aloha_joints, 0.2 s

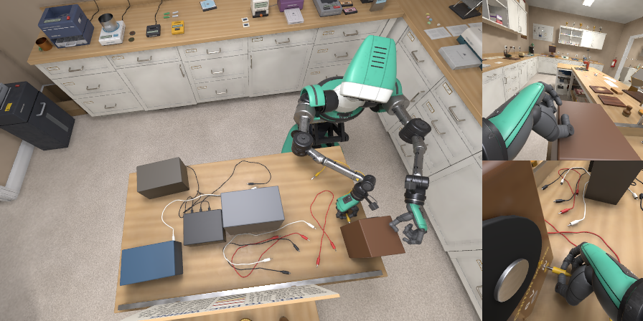R joints 117 27 -89 73 64 -96 146, 721 -157 32, 47 26 -84, 1 -96 -30, 2, tips 17 34 107, 19 56 109, 6 45 62, -10 43 56, -22 42 51. L joints 120 2 -79 40 59 -37 79, 835 -74 218, 45 -66 -60, -89 -32 -32, 12, tips 21 -29 104, 17 -68 108, 6 -43 74, -10 -40 66, -21 -39 59. Torso joints 103. Base. Camera 861 -628 1110, -43 0 -90, 11 99 -5
[2.103, 0.038, -1.380, 0.692, 1.035, -0.648, 1.383, 0.12, 0.021, -0.029, 0.104, 0.017, -0.068, 0.108, 0.006, -0.043, 0.074, -0.010, -0.040, 0.066, -0.021, -0.039, 0.059, 2.049, 0.467, -1.551, 1.283, 1.115, -1.679, 2.554, 0.02, 0.017, 0.034, 0.107, 0.019, 0.056, 0.109, 0.006, 0.045, 0.062, -0.010, 0.043, 0.056, -0.022, 0.042, 0.051, 0.103, 0.000, 0.000, 0.000]

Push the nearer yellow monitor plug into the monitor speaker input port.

[2.092, 0.037, -1.394, 0.704, 1.006, -0.633, 1.409, 0.22, 0.017, -0.018, 0.105, 0.017, -0.068, 0.108, 0.006, -0.043, 0.074, -0.010, -0.040, 0.066, -0.021, -0.039, 0.059, 2.049, 0.477, -1.547, 1.306, 1.113, -1.687, 2.563, 0.00, 0.020, 0.053, 0.096, 0.023, 0.036, 0.094, 0.006, 0.045, 0.062, -0.010, 0.043, 0.055, -0.022, 0.042, 0.050, 0.102, 0.000, 0.000, 0.000]
